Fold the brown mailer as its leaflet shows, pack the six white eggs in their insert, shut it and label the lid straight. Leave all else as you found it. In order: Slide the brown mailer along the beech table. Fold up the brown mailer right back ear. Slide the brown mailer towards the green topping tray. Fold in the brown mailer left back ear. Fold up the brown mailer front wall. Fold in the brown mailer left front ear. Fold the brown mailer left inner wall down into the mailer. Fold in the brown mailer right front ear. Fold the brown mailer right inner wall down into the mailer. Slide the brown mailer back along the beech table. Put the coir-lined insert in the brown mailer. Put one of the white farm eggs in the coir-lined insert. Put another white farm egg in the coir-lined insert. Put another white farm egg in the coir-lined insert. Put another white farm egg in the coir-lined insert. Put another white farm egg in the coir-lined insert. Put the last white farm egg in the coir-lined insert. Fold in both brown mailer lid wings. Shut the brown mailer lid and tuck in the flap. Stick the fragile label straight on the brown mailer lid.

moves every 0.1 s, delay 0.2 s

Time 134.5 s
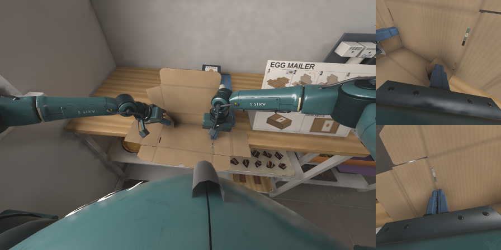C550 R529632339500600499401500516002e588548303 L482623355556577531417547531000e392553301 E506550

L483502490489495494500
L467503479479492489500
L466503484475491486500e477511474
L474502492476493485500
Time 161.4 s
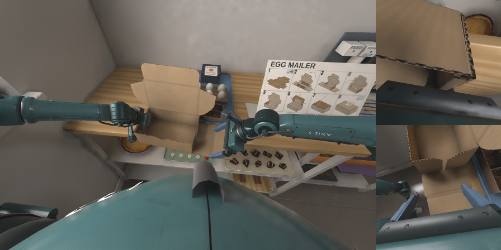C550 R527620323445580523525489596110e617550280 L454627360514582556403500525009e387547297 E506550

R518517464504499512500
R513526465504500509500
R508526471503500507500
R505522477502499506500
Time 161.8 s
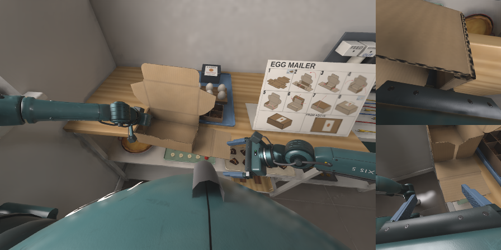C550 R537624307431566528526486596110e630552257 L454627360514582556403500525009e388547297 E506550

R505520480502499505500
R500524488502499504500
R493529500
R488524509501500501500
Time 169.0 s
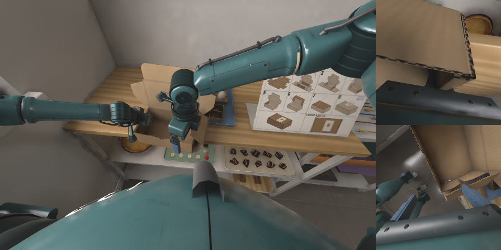C550 R499600319499600510543492590110e568520305 L454627361514582556403500525009e388547297 E506550

R546487495501511502500e547490480
R549490495501511502500e549493476
R549490494501511502500e549496472
R549490494501511502500e548498468
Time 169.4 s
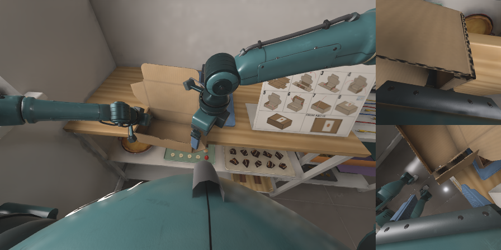C550 R517592316497599512558492581110e586513298 L454627361514582556403500525009e388547297 E506550

R546491495501510502500e543500466
R528495497500506501500
R509499500
hold
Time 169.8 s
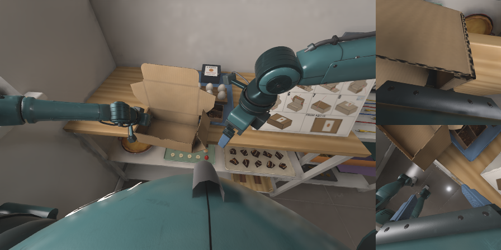C550 R537587314495599515570493571110e606512284 L454627361514582556403500525009e388547297 E506550

R499501501
hold
R499500502500500500500
R498500505502501501500
R496500508504502503500
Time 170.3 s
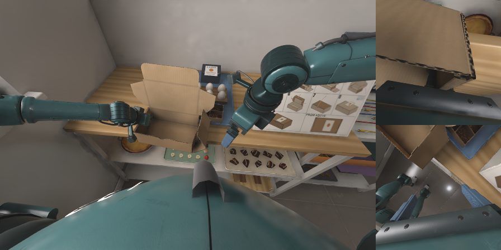C550 R538587313495599514571493570110e609512282 L454627361514582556403500525009e388547297 E506550

R494499511505503505500
R491498516507504507500
R489496519509505508500
R487494522510506510500
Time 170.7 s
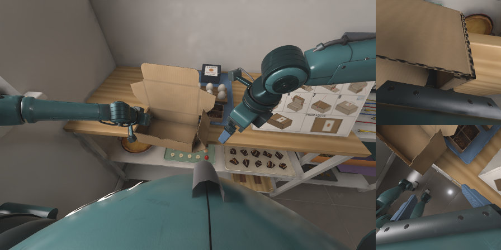C550 R536587317491597521573492567110e609513282 L454627361514582556403500525009e388547297 E506550

R485492524511506512500
R484490526512507514500
R483486527513507517500
R482482527513506518500
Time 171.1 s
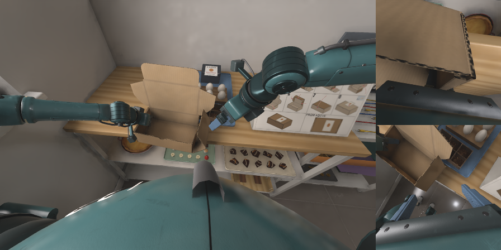C550 R530584327478590537580495559110e610515282 L454627361514582556403500525009e388547297 E506550

R480478525514504520500
R480475524514503522500
R480472520513502523500e508516497
R481469517512500523500e507512496
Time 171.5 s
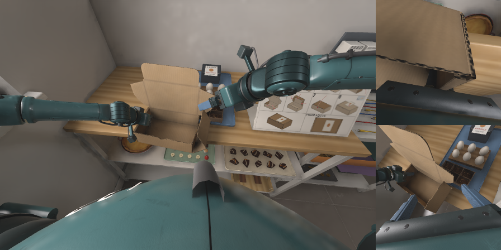C550 R522575338459572556585507553110e613521282 L454627360514582556403500525009e388547297 E506550

R481467511511497523500e506513496
R483467506510495524500e507516495
R485468500509493523500e508516494
R486471493508490520500e509517493
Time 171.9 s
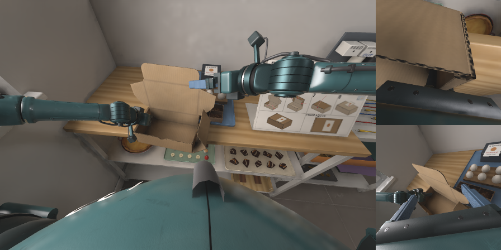C550 R513562344438543565578527557110e616527280 L454627360514582556403500525009e388547297 E506550

R487475487507487517500e508517493
R489481481505485515500e506515493
R490488476504483511500e506514493
R491495471503482506500
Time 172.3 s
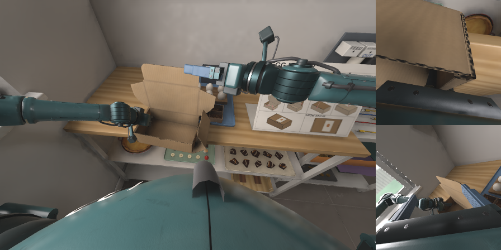C550 R507550340419515557558540572110e619534277 L454627361514582556403500525009e388547297 E506550

R492502468502481501500
R493510465502480497500e504510496
R494518465502480492500e502514496 Le500504500
R496526466502481488500e501514498
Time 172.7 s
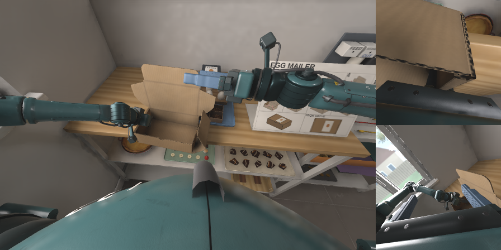C550 R503549326406507533533540586110e622539274 L454628361514582556403500525009e388547297 E506550

R500532468503482484500e499510500
R503536471503483481500e500506501
R507538476504486479500e497506503
R511539482505488478500e496507504
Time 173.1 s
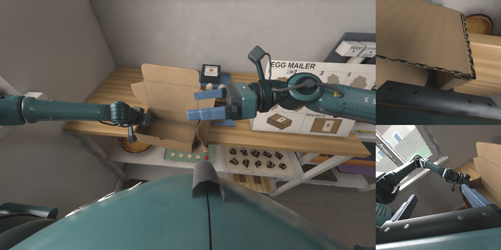C550 R503560311404526506515532594110e622544273 L454627361514582556403500525009e388547297 E506550

R514539489506491477500e497507504
R517537496507494477500e497506504
R520534502507497478500e496504504
R522530507507499479500e497506503
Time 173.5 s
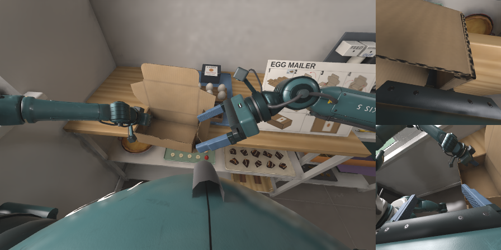C550 R508577304417556495508521598110e621547274 L454627360514582556403500525009e388547297 E506550

R522526510507501480500e496505504
R522521512507503481500e496505504
R521517514507504483500e498503503
R520513515507504486500e496503503
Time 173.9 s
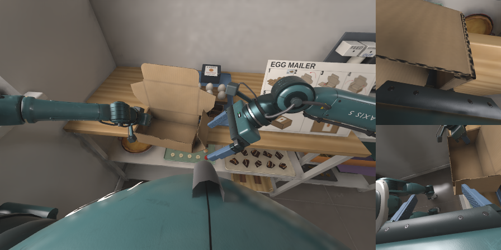C550 R519590308441581503513505599110e620550276 L454627360514582556403500525009e388547297 E506550

R518510514506505487500e499503502
R516507513506505489500e498503502
R513505511505504491500e498503502
R510504509504504493500e498502502
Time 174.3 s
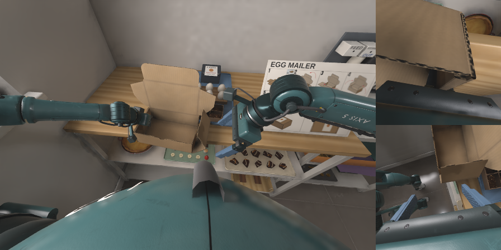C550 R526594313457589514519494598110e619551277 L454627361514582556403500525009e388547297 E506550

R507502507503503495500e500501501
R505501505502502497500e500501500
hold
hold
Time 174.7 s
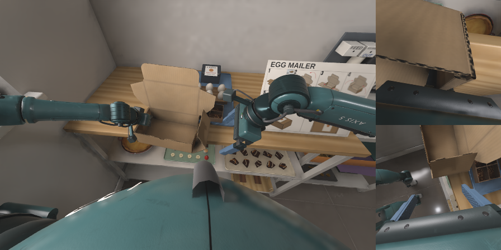C550 R530595316466592521523486596110e618552277 L454627361514582556403500525009e388547297 E506550

R499503501500500501500
R494510499502499506500
R489517497504498511500
R486521496504498514500
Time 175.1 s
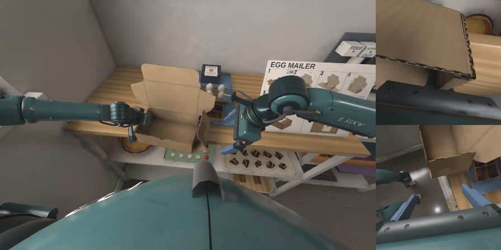C550 R530597317465591522524485596110e619552277 L454627360514582556403500525009e388547297 E506550

R485522496504498514500
R485521498504498511500
R486521500503499507500
R485521502502500504500
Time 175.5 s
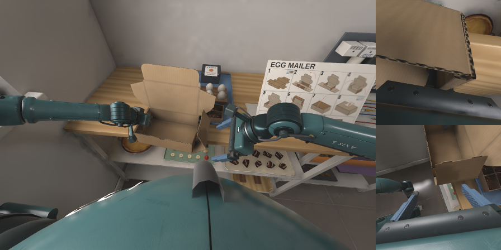C550 R524605315448581526523484596110e621560270 L454627361514582556403500525009e388547297 E506550

R484520503
R484514504
R486507504
R486502505
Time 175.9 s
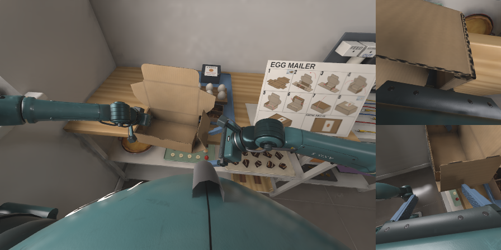C550 R517614315443578528524483596110e618567271 L454627361514582556403500525009e388547297 E506550

R485499505
R485497505
R485497505499500499500
R485497506e487498516
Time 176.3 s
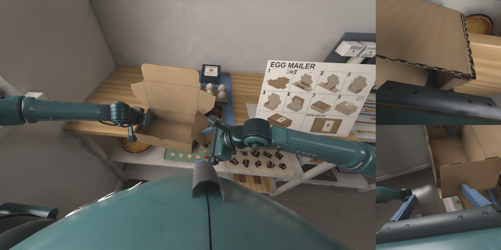C550 R511614317443578528524483596110e613570275 L454627361514582556403500525009e388547297 E506550

R486499507498500499500e487498515
R485500507497500499500
R484501506497500498500
R484503505498500497500
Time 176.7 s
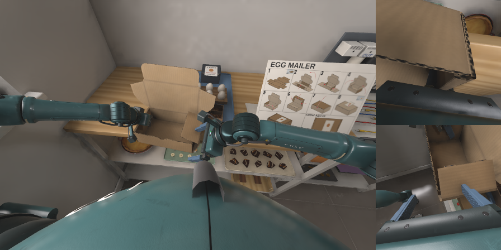C550 R505613319445579527524484596110e608570282 L454627361514582556403500525009e388547297 E506550

R485504504498500497500
R490503503
R496502502499500499500
hold
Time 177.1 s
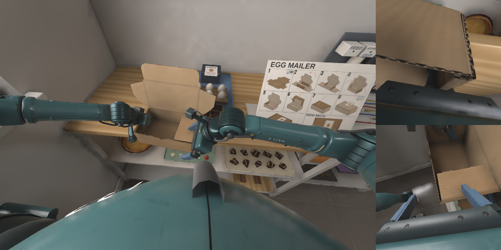C550 R498614321448582525524486596110e600571288 L454627361514582556403500525009e388547297 E506550

hold
R494504502496501493500
R489507503493502485500
R488510503492502481500
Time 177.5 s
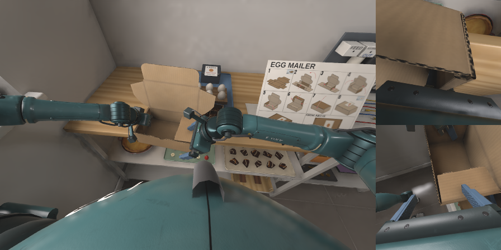C550 R498614321449583524524486596110e599571289 L454627361514582556403500525009e388547297 E506550

R492511502492502481500
R496514501492502480500
R500516500492501480500
R505518499493501481500
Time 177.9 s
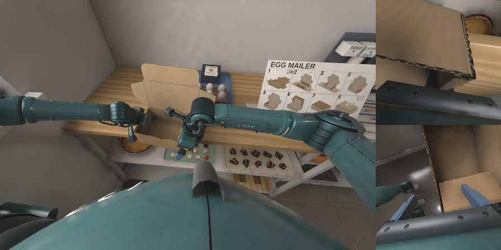C550 R494618322475596515524491597110e583567299 L454627361514582556403500525009e388547297 E506550

R509517500495499484495
R514511505499488489500
R519505512502477493491
R522502516504471495500
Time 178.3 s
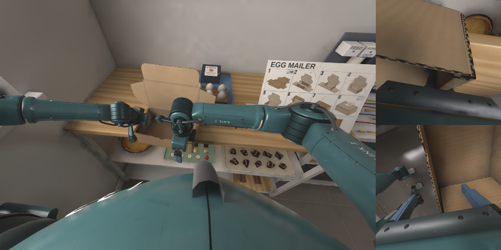C550 R496625322500600507519493598105e570565303 L454627361514582556403500525009e388547297 E506550

R520501516504469496492
R517501516505470494500
R515501517507472492491
R512501518509472491500
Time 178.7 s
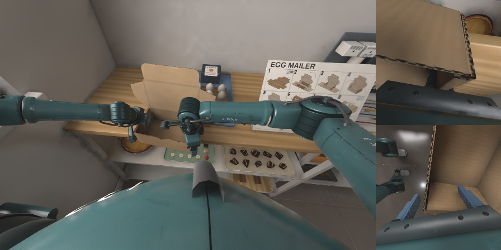C550 R505626328504599514475488596092e574561304 L454627361514582556403500524009e388547297 E506550

R512501518510472490490
R510500518510473489500
R507499518509473487488
R504498518509474486500
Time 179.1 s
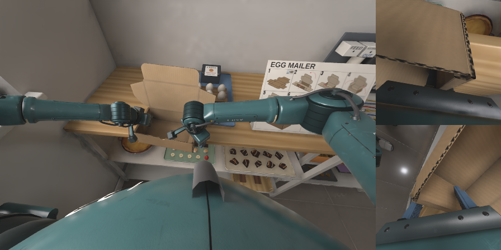C550 R510626335508595529435483574074e576556304 L454627361514582556403500524009e388547297 E506550

R503497517509475485487
R501497516509475485500
R500497516509476486490
R497499512506485491500
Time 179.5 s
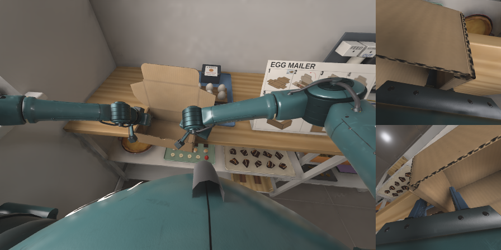C550 R511625342513588546409492541052e574550306 L454627361514582556403500524009e388547297 E506550

R494501506503495496490
R493502503
R495502501501500500487
R500502500
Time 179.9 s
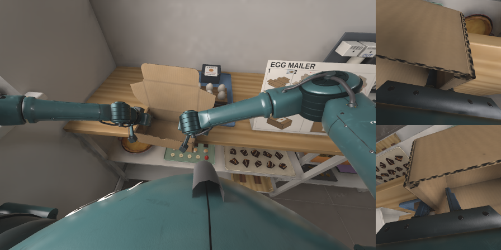C550 R510624346513582555403500523034e570547307 L454627361514582556403500524009e388547297 E506550

R504502500500501500485
R507502499
R508502499499501498490
R507502500498501497491
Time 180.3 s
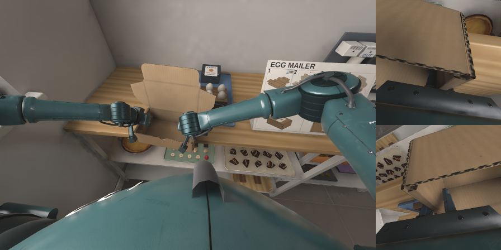C550 R509624346511582557403498523020e570548307 L454627361514582556403500524009e388547297 E506550

R507502500498501497492
R508502500499501497492 L497507499
R508502499499501497494 L495507500
R507503500499501498495 L494507500
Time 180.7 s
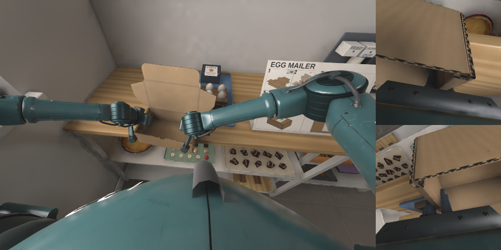C550 R511624345511582556403498522010e572547307 L454627361514582556403500525009e388547297 E506550

R507503500499501499495
R507503500499501499495
hold
hold
R506502501 L495504500
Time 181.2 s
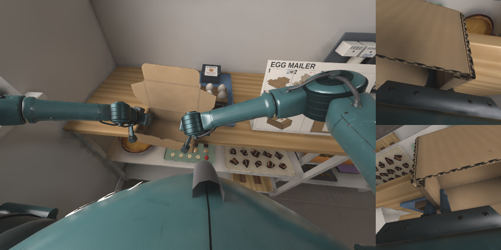C550 R511624345512582556403499522009e572547307 L454627360514582556403500525009e388547297 E506550

R505500501 L496500500
R505490501 L496490500
R505478501 L496478500
R504472500 L496473500
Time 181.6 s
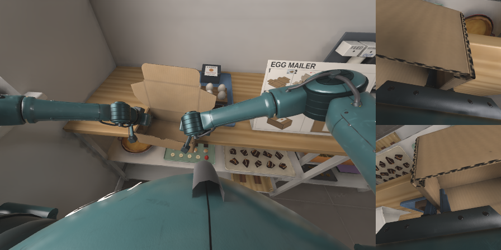C550 R511623345512582556402500522008e572547306 L454627360514582555403500524009e388547296 E506550

R504474500 L496475501
R504484501 L496484501
hold
hold
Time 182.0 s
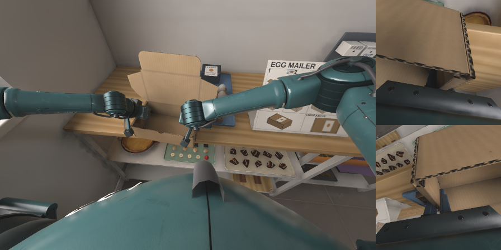C550 R511612345513582556402500522008e574541306 L454616360514582555403500524009e386543295 E506550

hold
B502501504
B509504516
B519508533
B528512549
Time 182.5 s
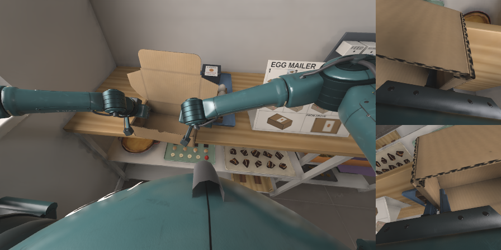C550 R511612345512582556402500522008e574540306 L454615360514582556403500524009e385542295 E506550

B533515560
B535516565
B536516566
B533514560
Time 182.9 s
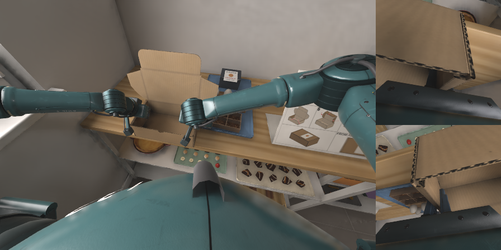C550 R511612345512582556402500522008e574540306 L454615360514582555403500524009e385542294 E506550

B527512549
B518508534
B509504517
hold
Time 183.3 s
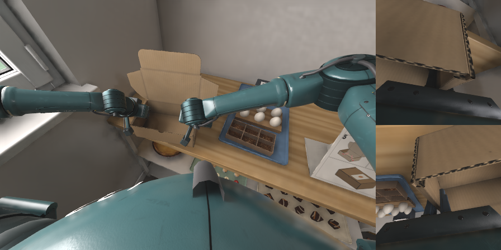C551 R511612345513582556402500522008e574540306 L454616360514582555403500524009e386542294 E506550

hold
hold
hold
hold
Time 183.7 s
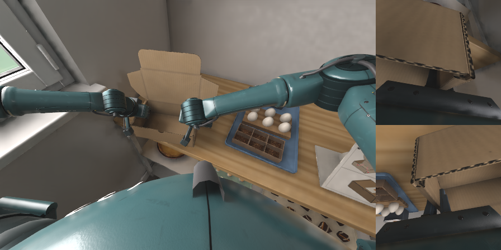C550 R511612345512582556402500522008e574540306 L454615360514582555403500524009e385542295 E506550

hold
R509502508500499500500 L510502505500498500500
R518503515500497500500 L519504510500497500500
R523504518500497500500 L523504512500496500500
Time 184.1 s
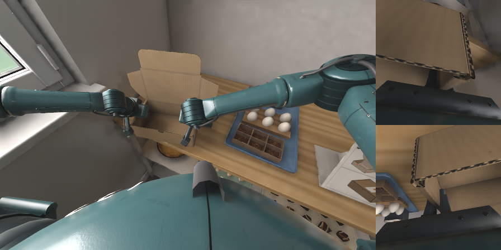C550 R511612345512582556402500522008e574540306 L454615360514582555403500524009e386542295 E506550

R521503518500497500500 L523503511500496500500
R520503518500497500500 L522504511500496500500
R520505518500497501500 L523506511500496500500
R520507517500497501500 L523508511500496499500
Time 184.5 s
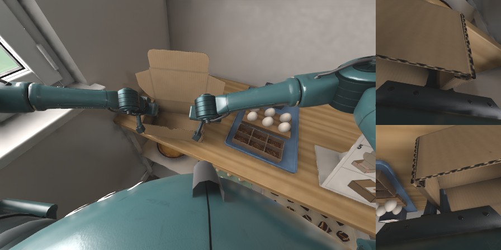C550 R520614352510582556401500517008e582539304 L463617364511582556402500519009e394544302 E506550

R519508517501497501500 L522510510500496499500
R517509516501497501500 L520511510501497500500
R516511515500497501500 L519513508500497500500
R513514513500497501500 L514517506500497500500
